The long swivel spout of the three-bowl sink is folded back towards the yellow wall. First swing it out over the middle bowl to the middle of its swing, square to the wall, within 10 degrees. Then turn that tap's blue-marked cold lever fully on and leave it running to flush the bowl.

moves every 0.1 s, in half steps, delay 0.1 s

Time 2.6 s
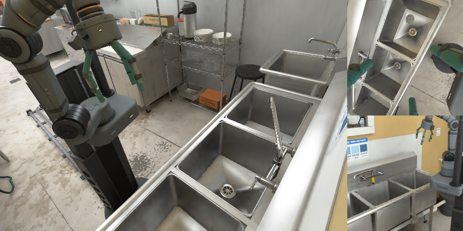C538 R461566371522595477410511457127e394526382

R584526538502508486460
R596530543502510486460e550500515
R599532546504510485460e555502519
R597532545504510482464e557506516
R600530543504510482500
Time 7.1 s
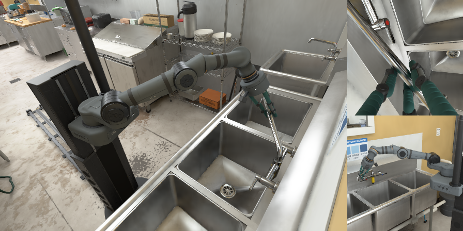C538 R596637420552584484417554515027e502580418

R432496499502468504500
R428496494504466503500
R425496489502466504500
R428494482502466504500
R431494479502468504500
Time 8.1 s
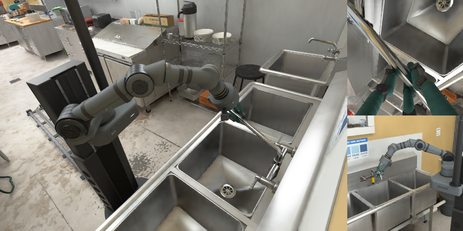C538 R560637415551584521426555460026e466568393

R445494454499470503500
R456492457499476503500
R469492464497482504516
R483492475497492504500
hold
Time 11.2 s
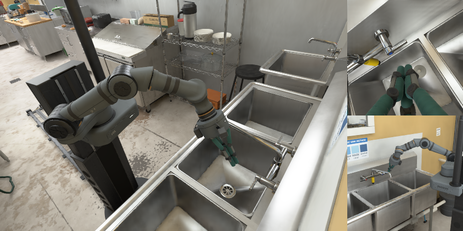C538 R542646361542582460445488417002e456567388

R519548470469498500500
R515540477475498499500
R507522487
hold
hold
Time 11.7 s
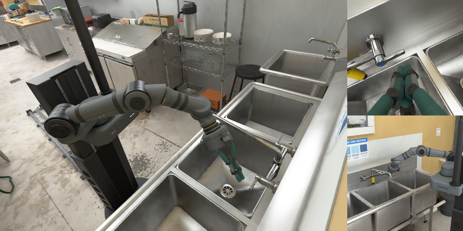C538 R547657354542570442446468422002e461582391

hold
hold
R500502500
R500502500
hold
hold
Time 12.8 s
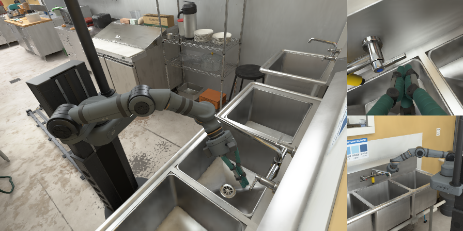C538 R551661349542570442446468422002e465585389

R517496480
R507480487
R504464489
R504458494e490480498
R507456496
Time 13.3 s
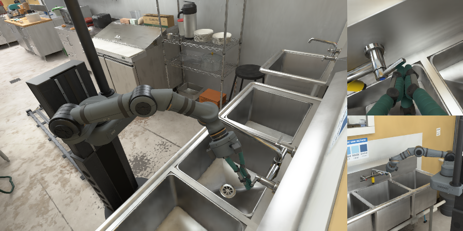C538 R553658347542570443447468421002e467585386

R512456501497500499500
R517460507
R518468509
R519474511
R519480511
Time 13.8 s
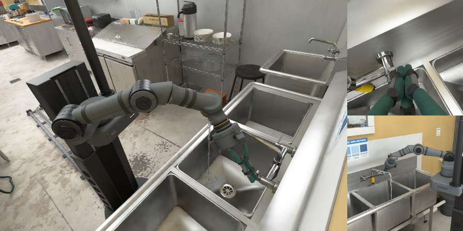C538 R555649348542570442447467422002e468580387

R519482511
R520488512
R517492512
R514494511
hold
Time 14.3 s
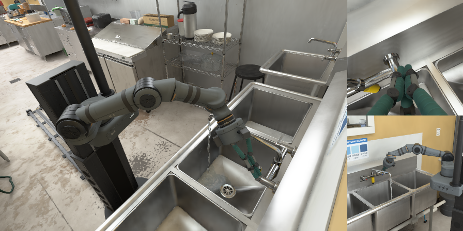C538 R558646350541570442446467422002e472579388

hold
hold
hold
R503486505
R488476504
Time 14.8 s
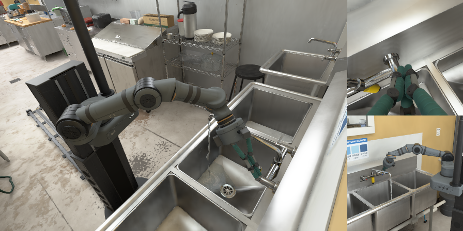C538 R558646350541570442446467422002e472579388

R464458509
R445448510500500500540
R442438518500502500540e445452512
R448438526501502502540e452452515
R453438531501500502540e452450515
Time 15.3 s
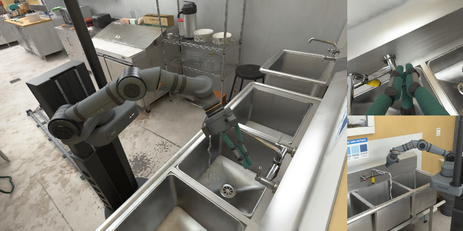C538 R548633353543569442447468422011e461569390

R455440530501502502540e461452515
R463452523501502502540e468462512
R477468516501500502540e481474507
R489486510501500502540e491490505
R496496502500502500540
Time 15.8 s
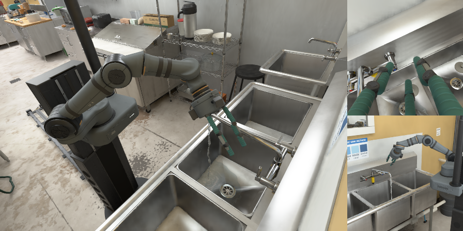C538 R539620360543569442447468421055e450558393

R500500500500502500540
R500500500500500500540
R500500500500500500540
R499500498498500501540
R500500500498500501533
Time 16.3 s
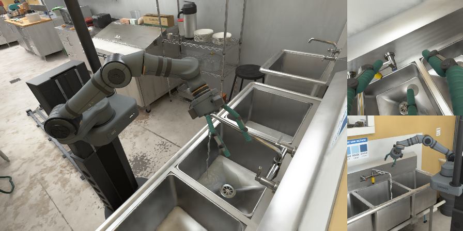C538 R539620360543569442446468422100e450558393

hold
hold
hold
hold
hold
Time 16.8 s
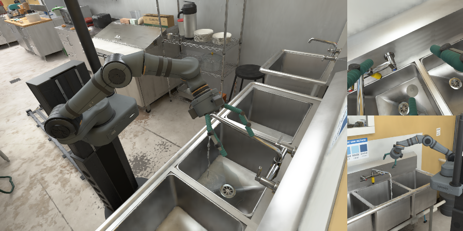C538 R539620360543569442447467422128e450558394

hold
hold
hold
hold
hold
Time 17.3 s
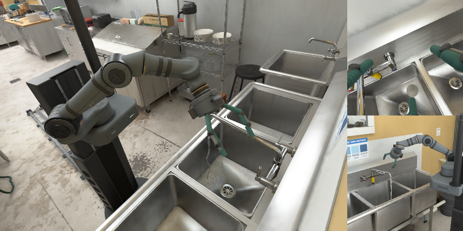C538 R539620360542569442447467422128e450558394

hold
hold
hold
hold
hold
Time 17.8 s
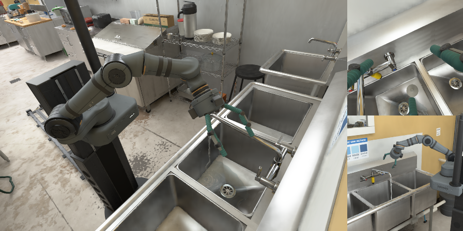C538 R539620360542569442447467422128e450558394

hold
hold
hold
hold
hold
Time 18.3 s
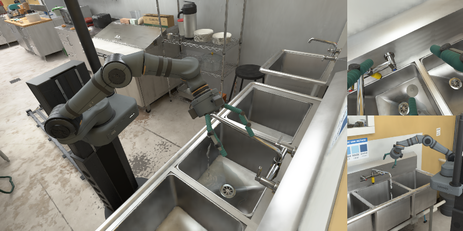C538 R539620360542569442447467422128e450558394

hold
hold
hold
hold
hold
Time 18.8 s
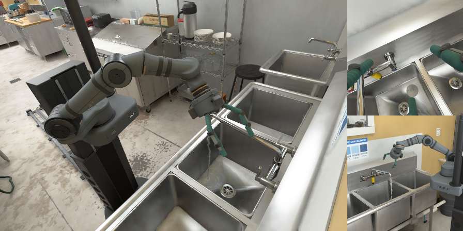C538 R539620360542569442447467422128e450558394

hold
hold
hold
hold
hold
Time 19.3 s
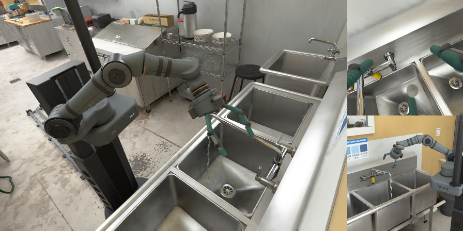C538 R539620360542569442447467422128e450558394

hold
hold
hold
hold
hold
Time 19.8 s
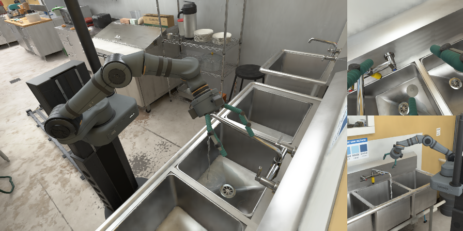C538 R539620360542569442447467422128e450558394

hold
hold
hold
hold
hold
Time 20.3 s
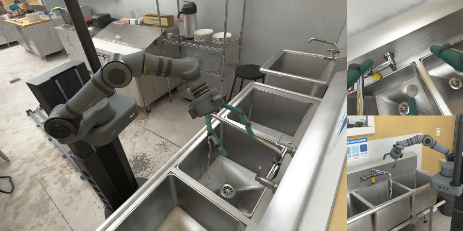C538 R539620360542569442447467422128e450558394

hold
hold
hold
hold
hold
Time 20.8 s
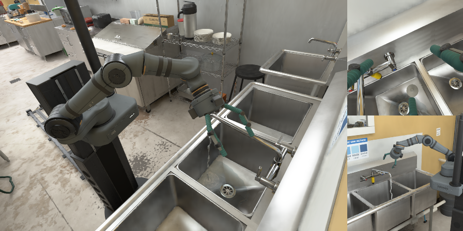C538 R539620360542569442447467422128e450558394

done
